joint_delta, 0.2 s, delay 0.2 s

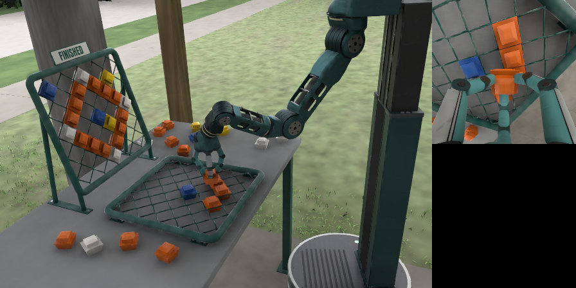R joints -30 35 83 -29 -90 -139, 554 208 102, -1 -1 -100, -95 32 1, 35, tips 0 -25 152, 24 14 152, -21 12 151. Torso joints 645. Base. Camera 335 1429 803, 14 -89 -43, -99 -12 -7

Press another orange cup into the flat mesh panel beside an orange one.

R448614276529631500485t500522490i475482485m523487487
